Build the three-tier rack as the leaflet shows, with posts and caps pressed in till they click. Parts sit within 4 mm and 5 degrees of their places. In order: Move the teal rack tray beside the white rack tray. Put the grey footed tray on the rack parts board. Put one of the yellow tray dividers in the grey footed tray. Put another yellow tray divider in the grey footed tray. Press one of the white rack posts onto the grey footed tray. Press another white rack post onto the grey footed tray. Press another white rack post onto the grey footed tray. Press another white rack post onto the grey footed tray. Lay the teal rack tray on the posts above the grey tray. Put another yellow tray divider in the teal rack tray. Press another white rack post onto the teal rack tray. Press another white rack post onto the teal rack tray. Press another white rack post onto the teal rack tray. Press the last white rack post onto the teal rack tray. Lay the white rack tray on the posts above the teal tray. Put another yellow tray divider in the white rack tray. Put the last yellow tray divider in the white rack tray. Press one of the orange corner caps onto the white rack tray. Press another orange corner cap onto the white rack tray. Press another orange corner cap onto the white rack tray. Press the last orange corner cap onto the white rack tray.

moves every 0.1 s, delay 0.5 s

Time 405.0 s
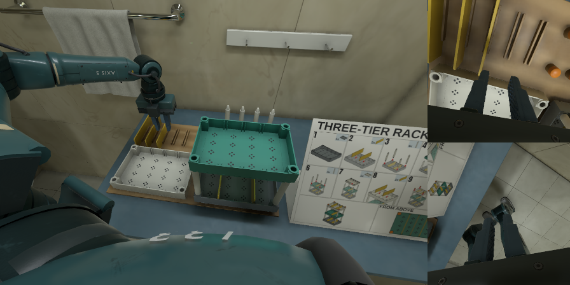C548 R603580260500600500559501419014e633523191 L458616370500600500599500490028e409538319 E529547

hold
L501504505
L502509510500500501487
L502515511
L502519509
L501518505
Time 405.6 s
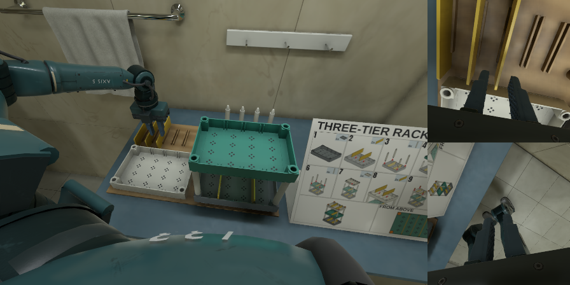C548 R603580260500600500559501419014e633523191 L452622371500600500599500486028e407540318 E529547

L500515502
L500508500
L500503500
L500500500
L500500500500500500485
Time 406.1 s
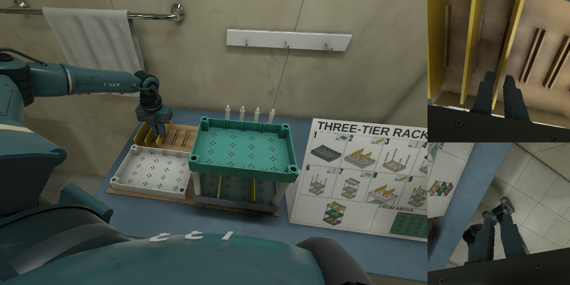C548 R603580260500600500559500419014e633523191 L453630376499600500599501486015e413543322 E529547

hold
hold
hold
hold
hold
L500491500e498493499
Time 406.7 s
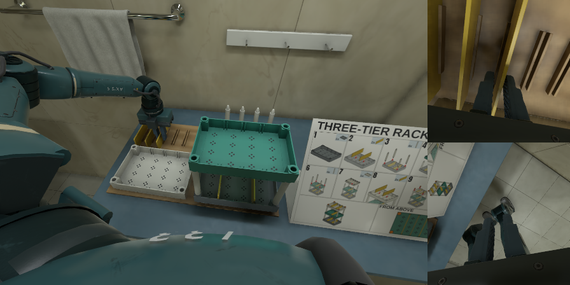C548 R603580260500600500559501419014e633523191 L453632376499600500599501486014e413544322 E529547

L500480500
L503466501
L508455502
L516447502
L523444501
L530444498
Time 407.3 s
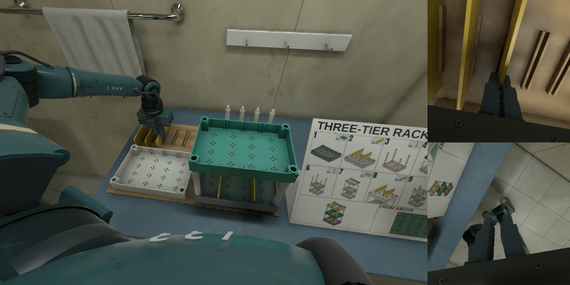C548 R603580260500600500559500419014e633523191 L453630376499600500599501486003e412541322 E529547

L535447493e514481508
L537453485e514481507
L539456477e512482505
L538462468500500500500
L537469461
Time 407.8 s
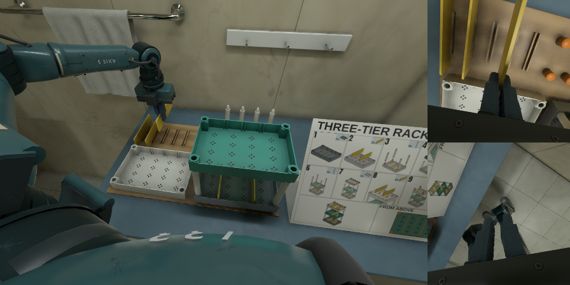C548 R603580260500600500559500419014e633523191 L462602377500600500599500486003e413534322 E529547

L537476455
L537482452
L537489450e519487506
L537495449e523484506
L538500450
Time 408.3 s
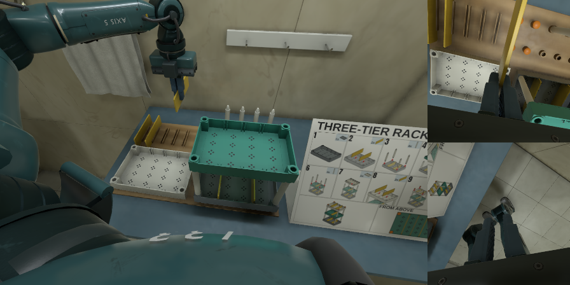C548 R603580260500600500559500419014e633523191 L483578365500600501599500486003e420525325 E529547

L539505453
L535509462
L531510471
L524511481
L517510488
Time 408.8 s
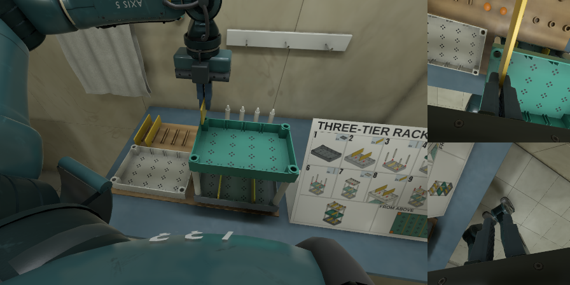C548 R603580260500600500559500419014e633523191 L504571338500600501599501486003e431517329 E529547

L509506494
hold
hold
hold
L501504501
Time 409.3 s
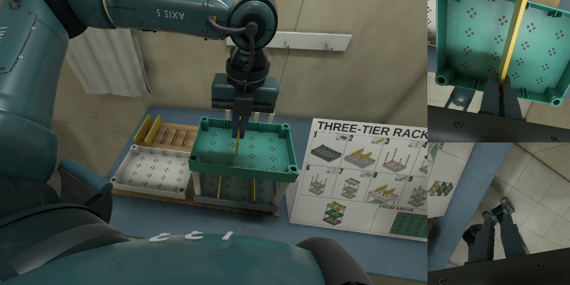C548 R603580260500600500559500419014e633522191 L521575321500600501599500486003e447516332 E529547

L502508501
L501509500
L500510500500499500500e502500500
L500512500
L500513500
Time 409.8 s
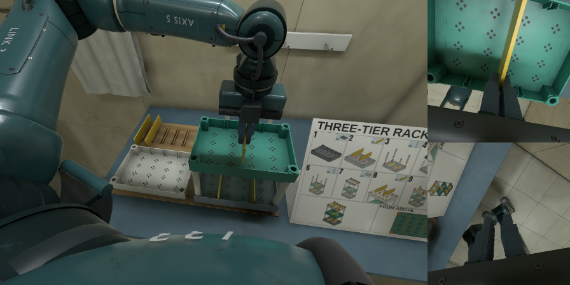C548 R603580260500600500559501419014e633523191 L522577320501600501599500486003e448517333 E529547

L500514500
L500513500
L500510500
L500508500
L500505500
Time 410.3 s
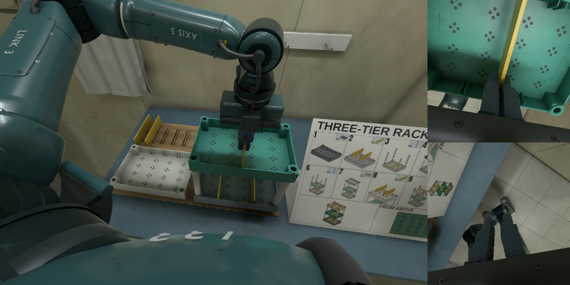C548 R603580260500600500559501419014e633523191 L523583321500600501599500487003e449518333 E529547

hold
hold
L500500500500500500511
hold
hold
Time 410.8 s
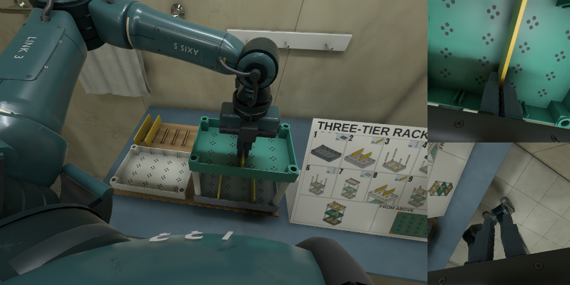C548 R603580260500600500559501419014e633523191 L523589320500600501599500487003e450521334 E529547

hold
hold
hold
L500492501500500500520
L500482502
L502475508501499500500
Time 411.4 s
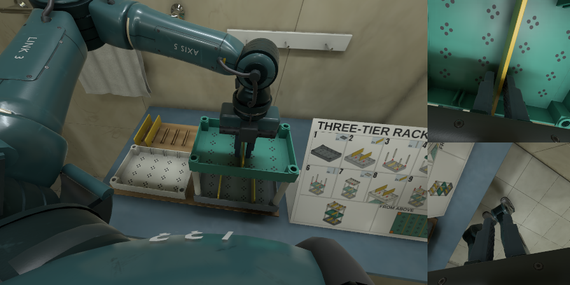C548 R603580260500600500559501419014e633523191 L523589320500600500599500487014e450521334 E529547

L505474518502498501500
L513479536505496500500
L521488550508493500500e518492499
L527497557510491501500e528495500
L531504558511490501500e535500500
L532511556512489500500
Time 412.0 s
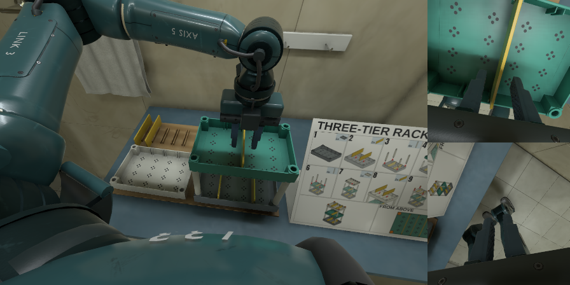C548 R603580260500600500559501419014e633523191 L524579325500600502599500489034e450517333 E529547

L534515554513489500500
L535521551512490500500
L534526545510492500500
L529529535508493500500
L523528524507495499500
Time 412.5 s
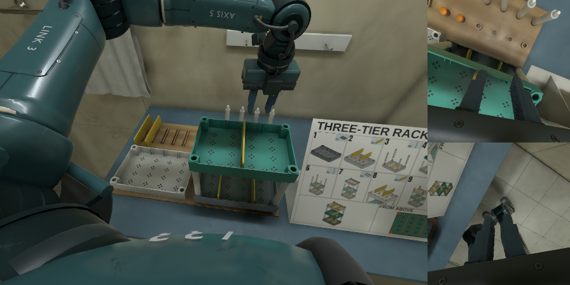C548 R603580260500600500559500419014e633523191 L538578354497598519600502506034e465517333 E529547

L515526515
L509521509
L505512504
L502504500501500500500
hold
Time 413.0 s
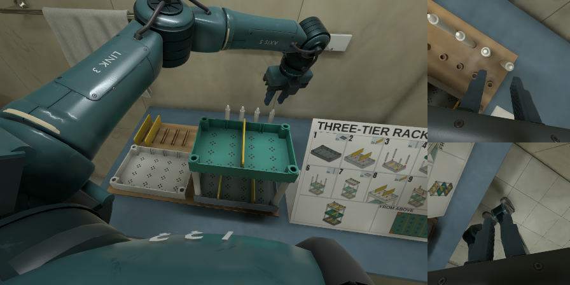C548 R603580260500600500559500419014e633523191 L553591376492594534598501522034e489528329 E529547

L500500500
L499501501500500500492
L498507504
L498515507
L499523506
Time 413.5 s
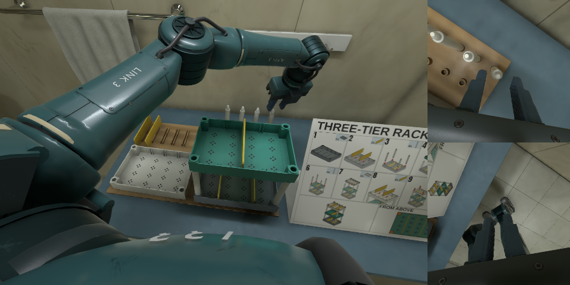C548 R603580260500600500559501419014e633523191 L556596378492593535598500522034e493533328 E529547

L499526503
L500525501
L500521500
L500511500
hold
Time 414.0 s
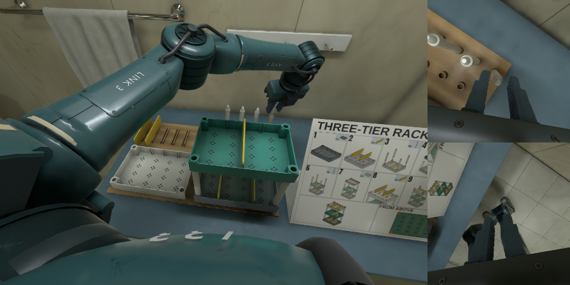C548 R603580260500600500559501419014e633523191 L555601380492593535598500522026e494535328 E529547

hold
L500500500500500500474
L500500500
hold
hold
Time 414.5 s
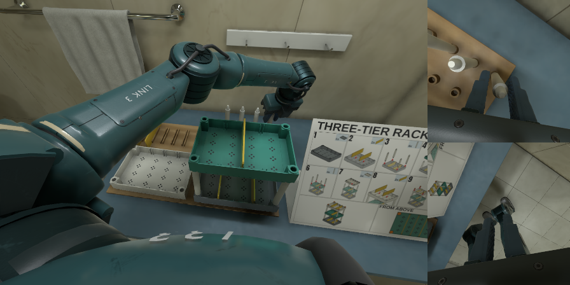C548 R603580260500600500559501419014e633523191 L555611381492593536598500522026e495542327 E529547

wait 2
L500492500
L500483501
L501474502
L503467503500499500500
L503455500500497500500
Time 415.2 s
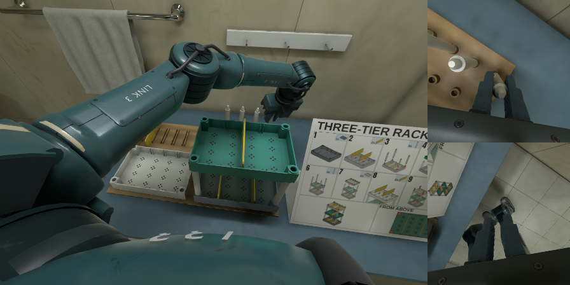C548 R603580260500600500559501419014e633523191 L555611381492593536598500522016e495542327 E529547

L503445494500496500500
L501442484500495500500
L499447474499495500500
L498451465499495500500
L496457458499494500500e488466495
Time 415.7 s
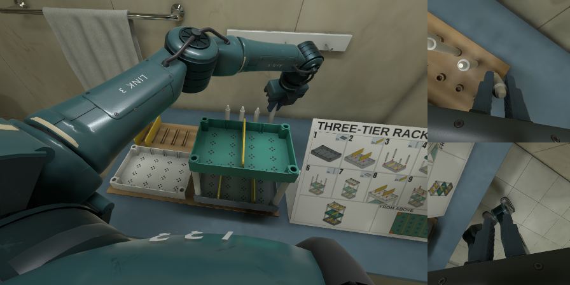C548 R603580260500600500559500419014e633523191 L556598382491593535597500523016e495536327 E529547

L494464453500495501500
L493472452499496501500
L493480456499496500500
L493488464
L495497474
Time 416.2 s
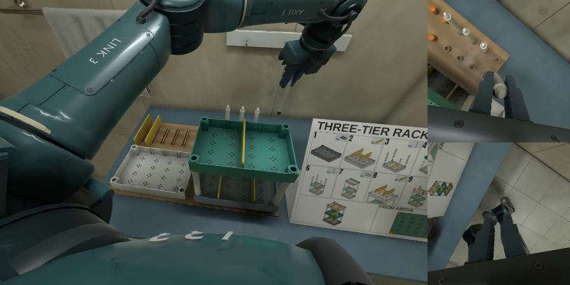C548 R603580260500600500559500419014e633523191 L556568368489593534595499532016e491519326 E529547

L497503484499499500500
L499503492
hold
hold
hold
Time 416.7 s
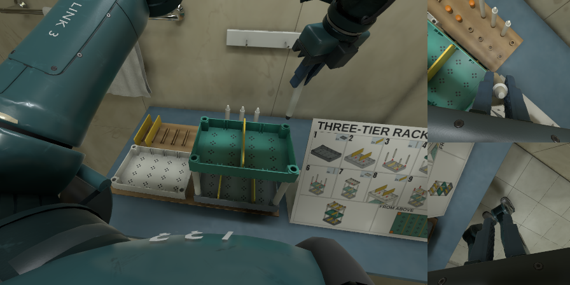C548 R603580260500600500559501419014e633523191 L552556345487593534593499538016e485505323 E529547

L499503501
L499505501
L499506501
L499507501
L500508500
L500509500
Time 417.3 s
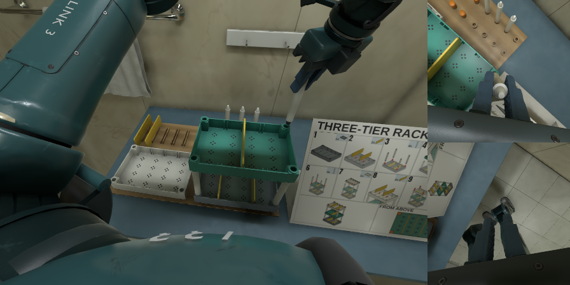C548 R603580260500600500559501419014e633523191 L552557343487594533592499538016e484505324 E529547

L500509500
L500509500
L500508500
L500510500
L500510501499500501500
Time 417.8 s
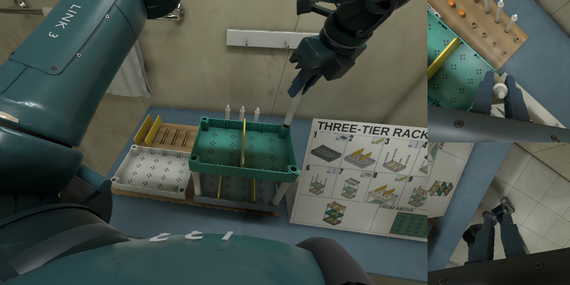C548 R603580260500600500559501419014e633523191 L552560343487594533592499538016e484507324 E529547

hold
hold
hold
L500505500
L500501500499500500510
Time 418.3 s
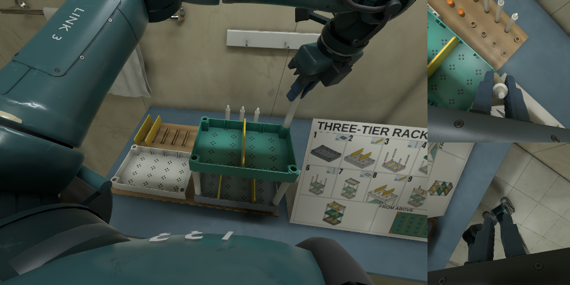C548 R603580260500600500559501419014e634523191 L552562343487593534592499538016e484508325 E529547

hold
L499500500
hold
L500499500
hold
hold
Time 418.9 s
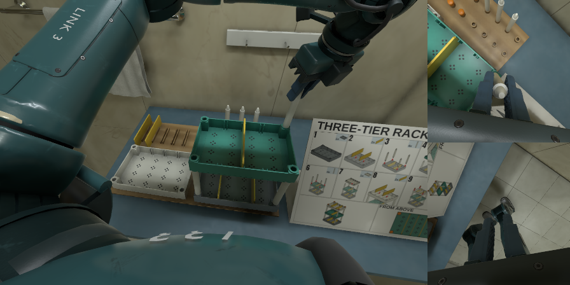C548 R603580260500600500559501419014e633523191 L552562343487593533592500538017e484507325 E529547

hold
L500492500500500500508
L500483500
L500476500
L500473501
L499473505
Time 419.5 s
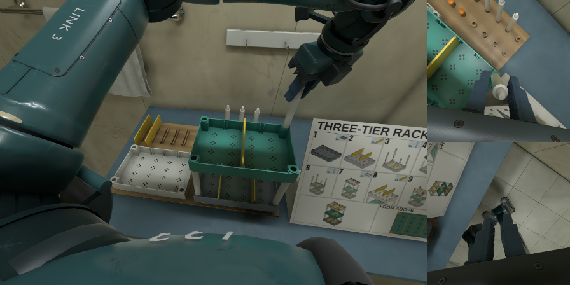C548 R603580260500600500559501419014e633523191 L552562343487594533592500539026e484507325 E529547

L498479511
L497496520499500500500
L497516529
L498533537498500499500
L499543540498500499500
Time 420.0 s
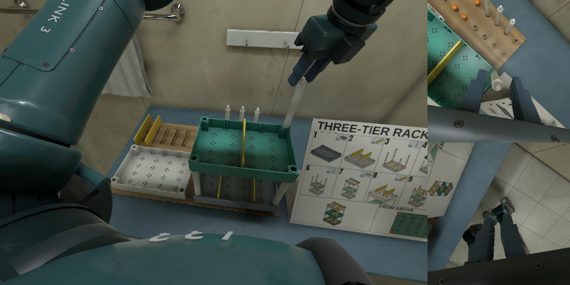C548 R603580260500600500559501419014e633523191 L551550344487594533592500539034e484503322 E529547

L499548540498500499500
L499550538498500499500
L497551534498500499500
L493550529499500499500
L490545521499500499500
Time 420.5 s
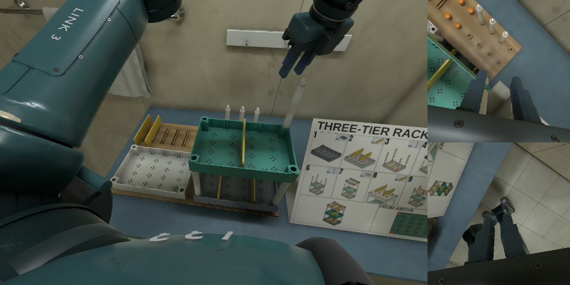C548 R603580260500600500559500419014e633523191 L550560360487595530592500539034e484511326 E529547

L489537514
L489529508500500499500
L492521504e492505503
L496510502
hold
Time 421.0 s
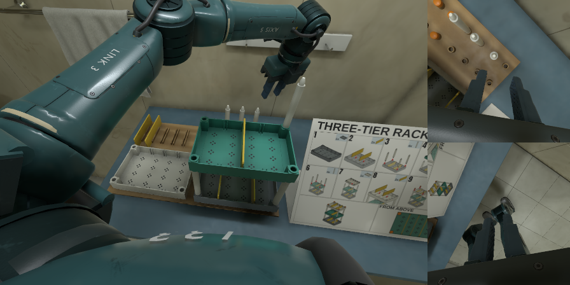C548 R603580260500600500559501419014e633523191 L547587377488596526592501539034e486527330 E529547

hold
L498508503500500500492
L497517506
L497524505
L499526503
